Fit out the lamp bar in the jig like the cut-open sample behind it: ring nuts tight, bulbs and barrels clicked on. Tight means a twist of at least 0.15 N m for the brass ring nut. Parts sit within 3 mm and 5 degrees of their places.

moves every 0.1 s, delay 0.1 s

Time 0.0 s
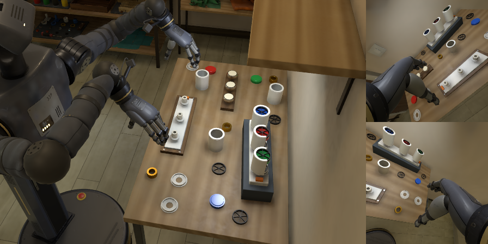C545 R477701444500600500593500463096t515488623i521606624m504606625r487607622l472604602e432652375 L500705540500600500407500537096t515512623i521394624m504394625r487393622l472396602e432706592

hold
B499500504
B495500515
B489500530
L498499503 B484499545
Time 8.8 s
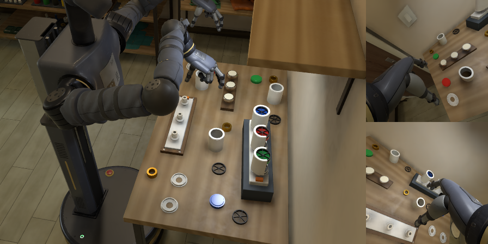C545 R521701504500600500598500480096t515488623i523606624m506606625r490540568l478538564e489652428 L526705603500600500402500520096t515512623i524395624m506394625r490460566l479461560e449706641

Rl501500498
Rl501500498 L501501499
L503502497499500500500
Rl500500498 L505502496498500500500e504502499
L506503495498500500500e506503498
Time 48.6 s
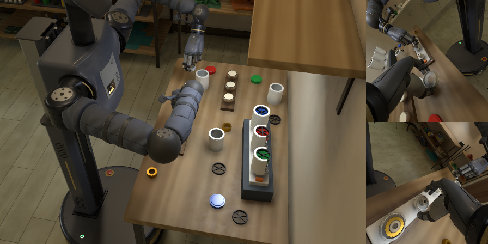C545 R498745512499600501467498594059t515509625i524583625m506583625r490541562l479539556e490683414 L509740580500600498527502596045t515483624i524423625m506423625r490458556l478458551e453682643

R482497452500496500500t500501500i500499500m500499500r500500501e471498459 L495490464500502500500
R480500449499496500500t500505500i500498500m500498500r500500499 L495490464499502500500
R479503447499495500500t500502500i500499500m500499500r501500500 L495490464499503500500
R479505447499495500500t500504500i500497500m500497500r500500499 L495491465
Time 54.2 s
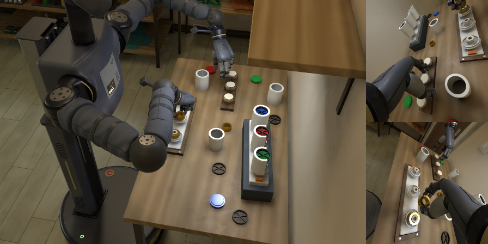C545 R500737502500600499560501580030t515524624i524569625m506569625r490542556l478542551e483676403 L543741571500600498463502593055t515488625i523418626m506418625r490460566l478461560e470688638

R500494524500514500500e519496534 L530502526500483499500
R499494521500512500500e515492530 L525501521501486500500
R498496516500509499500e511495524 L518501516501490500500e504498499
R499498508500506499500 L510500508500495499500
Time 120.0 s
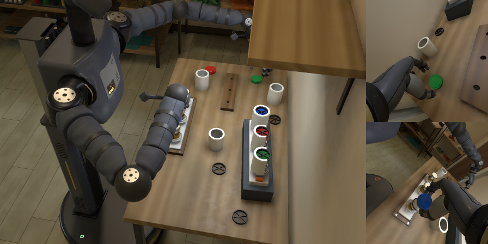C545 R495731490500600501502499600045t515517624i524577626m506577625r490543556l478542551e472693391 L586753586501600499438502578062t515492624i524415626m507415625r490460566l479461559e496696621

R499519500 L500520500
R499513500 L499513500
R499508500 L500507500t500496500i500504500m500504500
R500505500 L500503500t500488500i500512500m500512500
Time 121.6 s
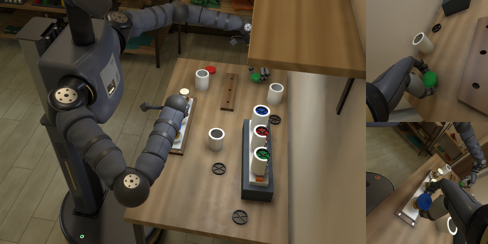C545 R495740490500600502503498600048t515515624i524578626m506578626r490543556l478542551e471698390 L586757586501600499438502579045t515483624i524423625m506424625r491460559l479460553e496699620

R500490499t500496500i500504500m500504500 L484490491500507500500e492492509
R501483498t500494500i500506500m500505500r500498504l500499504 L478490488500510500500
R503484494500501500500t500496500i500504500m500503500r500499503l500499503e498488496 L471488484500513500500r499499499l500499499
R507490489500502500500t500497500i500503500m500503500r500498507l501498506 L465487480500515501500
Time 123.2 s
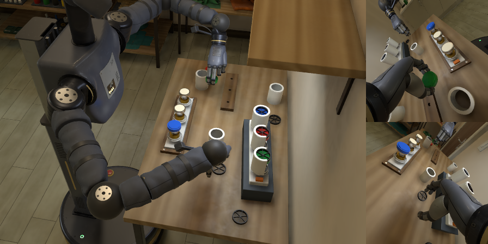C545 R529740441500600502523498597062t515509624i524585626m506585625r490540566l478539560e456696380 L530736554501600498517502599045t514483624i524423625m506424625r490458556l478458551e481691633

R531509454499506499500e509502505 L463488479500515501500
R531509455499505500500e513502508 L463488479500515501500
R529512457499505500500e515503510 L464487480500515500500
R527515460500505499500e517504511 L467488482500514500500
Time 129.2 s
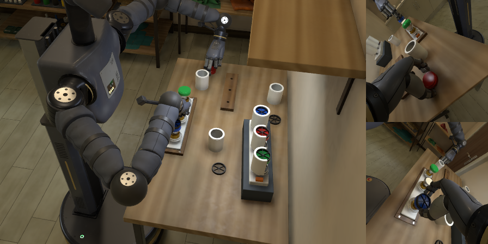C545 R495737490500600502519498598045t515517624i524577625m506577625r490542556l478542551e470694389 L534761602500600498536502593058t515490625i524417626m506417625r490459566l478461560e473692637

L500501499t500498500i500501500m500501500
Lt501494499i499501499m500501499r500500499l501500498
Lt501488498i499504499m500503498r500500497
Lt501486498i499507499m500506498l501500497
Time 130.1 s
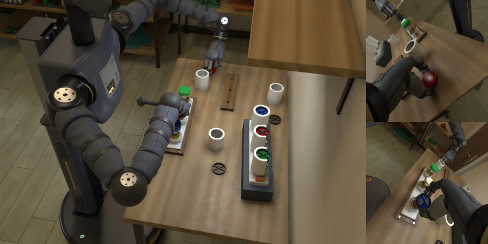C545 R495737490501600502519498598045t515517624i524577625m506577625r490542556l478542551e470695389 L534761602500600498536502593045t515483624i524423625m506423625r490460561l479461555e473692637

R499499499t500498500i500502500m500502500 L497474492500501500500
R500498499t500497500i500504500m500504500 L494472485r500499498l500499498
R500492499t500496500i500504500m500504500 L490468477500502500500
R502486498500501500500t500494500i500505500m500505500r500500503l501498502 L488465470500502500500
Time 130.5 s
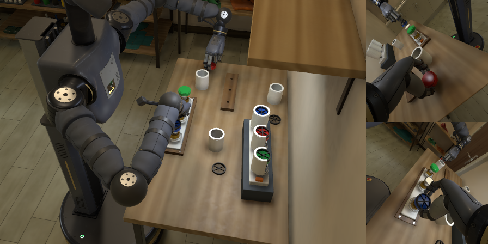C545 R495737489500600502519498598050t515514625i524579625m507579625r490542556l478542551e470695389 L533751599500600498537502593045t515483624i524423625m506423625r491459558l479460553e471690638

R505487496500504500500t500496500r500499504l500499503 L485471463500502501500r499499499l500499499
R509492493500507500500t500497500i500503500m500503500r500498507l501498506 L483480458500502501500
R515498487500510500500m500502500 L481487453500503500500
R521502483500513500500r500500504l500500503 L481490451499503500500r500499499l500499499
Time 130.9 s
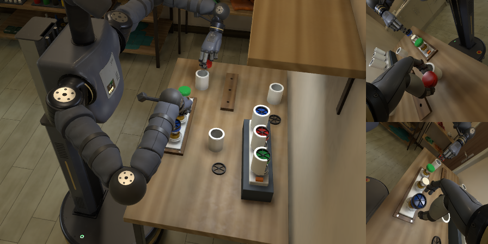C545 R497732488501600502524498597060t515509625i524584625m507584625r490541560l478540555e469692388 L527739583500600499540501592045t515483624i524423625m506424625r490458557l478459552e470688638

R525507480500515500500i499500500r500500502l500500502 L480491451499503500500e512500495
R527510478500516500500r500500502l500500502 L480491451499503501500e516498493
R528512478500517500500 L480491452e519500490
R528512478500518500500 L481491452500502500500e522505487
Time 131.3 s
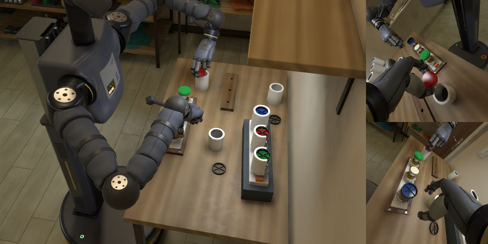C545 R508735480501600502544498590062t515509625i524585625m507585625r490540565l479539559e465693385 L519735562499600499544502590045t515483624i524423625m506424625r490457556l478458551e476688636

R528512478500517499500 L480492451500503500500e526505484
R528512478499517499500 L480492451499503500500
R528515478499517500500 L480492451499503500500
R528515478500517500500 L481492452499503500500
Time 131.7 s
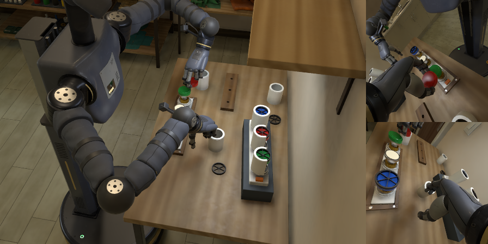C545 R520740470501600501566498576062t515509625i523585625m507585625r490540566l479539559e462695383 L510732541499600499548501588045t515483624i524423625m506424625r490457556l478458551e487690629

R527517479500517499500 L481493453
R525518479500517499500 L482493455500502500500e531498469
R521515483500514500500e502504502 L485494465500502500500
R516511488500510500500 L490496476
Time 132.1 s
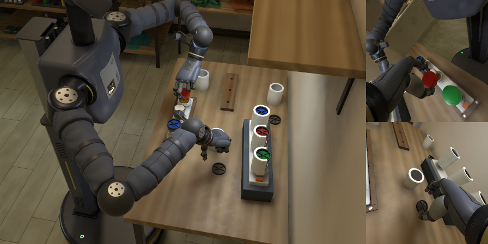C545 R532747461501600501582498557062t515508625i523585625m507585625r490540566l479539559e462698383 L503729521499600499551501586045t515483624i524423625m506424625r490457556l478458551e500691617

R509505494499506499500 L495498488499501500500
hold
hold
hold
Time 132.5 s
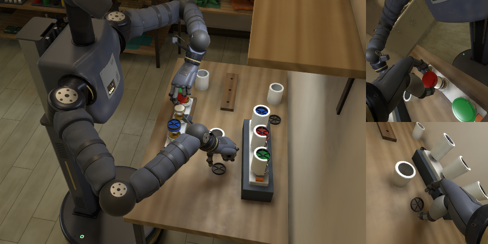C545 R536750458502600500588498548062t515508625i523585625m507585625r490540566l479539559e462699384 L500728514499600499552502585045t515483624i524423625m506424625r490457556l478458551e505690611

R499512500 L499512500
R500523500501500500500 L499523500
R500526501 L499524501
R500521501 L500518501
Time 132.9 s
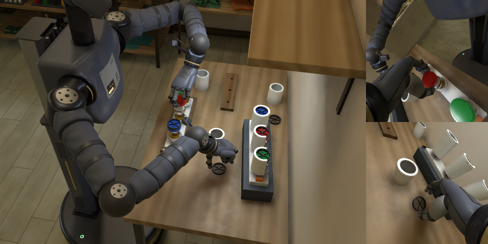C545 R536755458502600501588498548062t515508625i523585625m507585625r490540566l479539559e462701384 L500732515499600498552502585045t515483624i524423625m506424625r490457556l478458551e504693612

R499514500 L499513501
R500507500t500503500i500496500m500496500 L500509500
R500504500t500511500i500488500m500488500 L500506499
Rt500511500 L500505499
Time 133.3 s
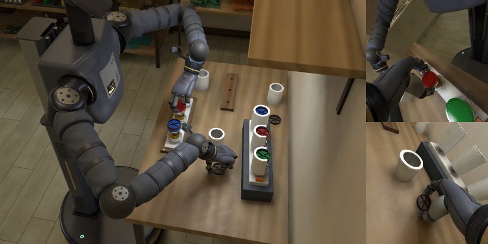C545 R536761458502600501588498548061t515509625i523584625m507584625r490540566l479539559e462705385 L500739515499600498552502585045t515483624i524423625m506424625r490457556l478458551e504696612

R500502500t500511500i500495500m500495500 L500503500
Rt500501500 L501502500
Rt501507499i500497499m500497499r500500499l500500499
Rt501512498i500494499m499494498r500500497l501500497
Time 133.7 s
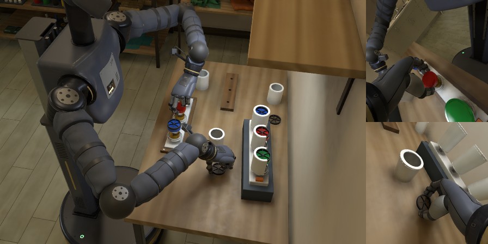C545 R536761458501600501588498548048t515513625i523576626m507576626r490540566l479539559e462705385 L499740515499600498552502585045t515483624i524423625m506424625r490457556l478458551e504696612

Rt501514498i500494499m499493498
Rt501516498i499492499m500492498r500500497
R500501500r500500497l500500498 Lt500489499i500506500m500505499
R500495500l500500498 Lt500496500i500502500m500502500
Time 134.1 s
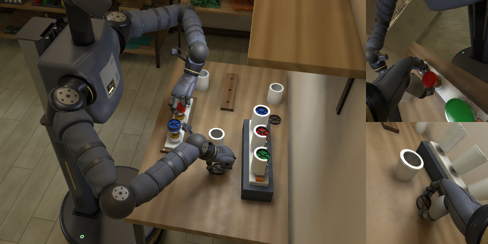C545 R536762458501600501588498548046t515513624i524574625m506574625r491540563l479539557e462705385 L500740515499600498552502585045t515483624i524423625m506424625r490457556l478458551e504696612

R500488500r500500497l500500498 L500500500t500501500i500499500m500499500
R499484502t501516498r499500497l501501498 L500499501t500502500i500498500m500498500
R496484505 L500497501t500503500i500497500m500497500
R494483509500501500500r500501498l500501498 L501490500500499500500t500504500i500496500m500496500
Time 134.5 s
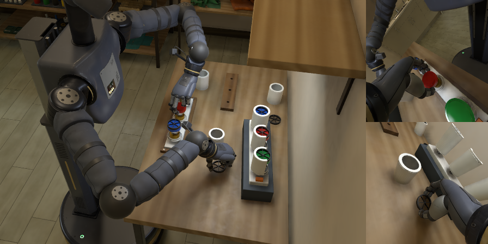C545 R536758459502600501588498548046t515513624i523574625m507574625r490540559l479540554e462703385 L500740515499600498552502585048t515485625i524422625m506422625r490457556l478458551e504696612

R493481512e505491501 L502483500500498500500t500505500i500495500m500495500r500500503l501502502
R491478515500501500500e507489502 L507484500500496500500m500496500r500501504l501503504
R489476518500501500500r499501499l500501499 L513491501500494500500t500503500i500497500m500497500r500502507l500502504
R487476521500502500500 L523496502500491500500m500498500r500501504
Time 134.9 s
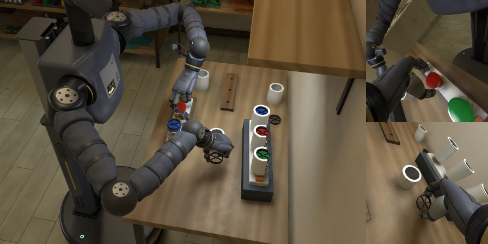C545 R533750463502600501588498547045t515514624i523574625m507574625r490541557l479541552e464700385 L501734515499600498550502587058t515490625i524417626m506417625r490458558l479460553e504694613

R485478523 L533499502500488500500r500500504l500500502
R484482526500502501500r500501499 L544503502500485500500r500500502e500497500
R483486527500502501500 L551506503500482500500r500500502l501500502
R482489529500502500500 L555507504500481500500r500500502
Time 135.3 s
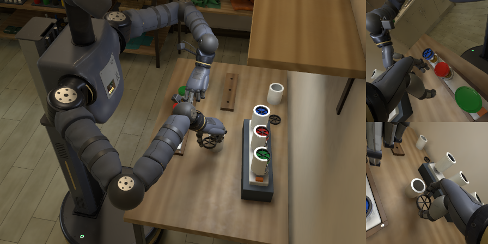C545 R526740473502600501590498544045t515514624i523574625m507574625r490542557l478542552e469697388 L515734516499600498534502594061t515491625i524415626m506415625r490459564l478460556e503693613

R482490530500502500500 L554508504500481500500r500500502l500500502
R482490529500502500500 L554507503500480499500r500501501
R482491529500502500500 L554507502500480499500l500500502e507499491
R481491529 L554507503500481499500e508498489
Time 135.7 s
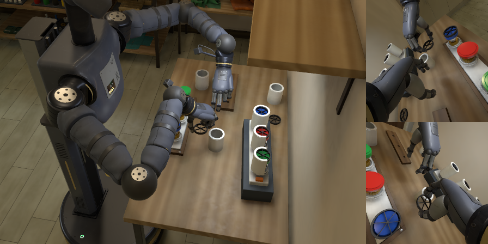C545 R519736485502600501591498541045t515514624i523574625m507574625r490542556l478542551e477696396 L538737518499600498506502600061t515491625i524415626m506415625r490459566l478460558e505694611

R481491529500502501500 L554507503500481499500e509498487
R482491529 L554508503500480499500
R482491530500502500500e522491532 L554509502500480499500
R482491529500502500500e520492533 L554512502500481499500
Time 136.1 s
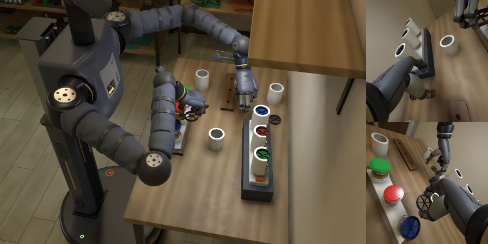C545 R511732498501600501592498539045t515514624i523574625m507574625r490542556l478542551e486695407 L561740519500600498477502597061t515491625i524415626m506415625r490460566l478460559e509694606

R482491528499502500500e519493534 L553515503500481499500l500501500
R484492525 L552516502500481499500
R486493522500501500500 L549516502500482499500
R490494516 L540513501501485499500
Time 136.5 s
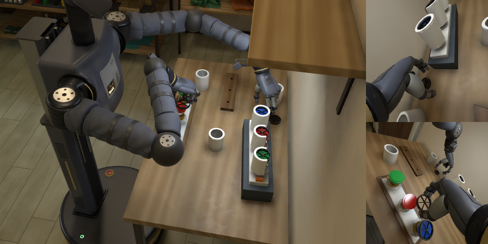C545 R503728509502600500593498537045t515514624i523574625m507574625r490542556l478542551e493692421 L584746521500600498451502587061t515491625i524415626m506415625r490460566l478461559e514695595

R492496511500501500500 L528509500501489499500
L514504500
R498499502
L500500500
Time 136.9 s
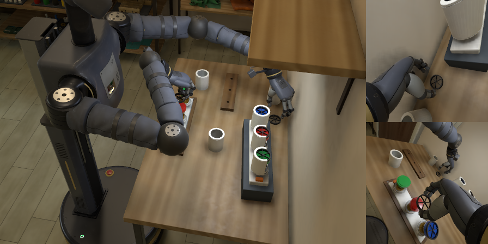C545 R500726514502600500594498535045t515514624i523574625m507574625r490542556l478542551e496691428 L597750522501600499438501578061t515491625i524415626m506415625r490460566l478461559e517697586

hold
R500502500 L500502499
R501510501 L499512499499500500500
R502519502 L499522499499499500500
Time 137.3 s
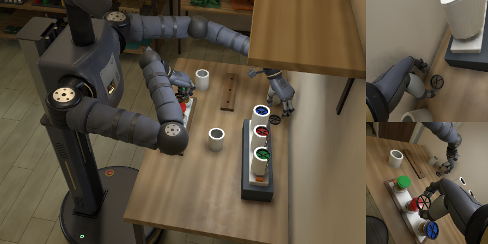C545 R500727515502600500594498535045t515514624i523574625m507574625r490542556l478542551e496691428 L597751522501600499438502578061t515491625i524415626m506415625r490460566l478461559e517697586

R502520502 L500525499
R501517501 L500521500
R500512500 L500514500
R499508500 L499507500t500496500i500504500m500504500
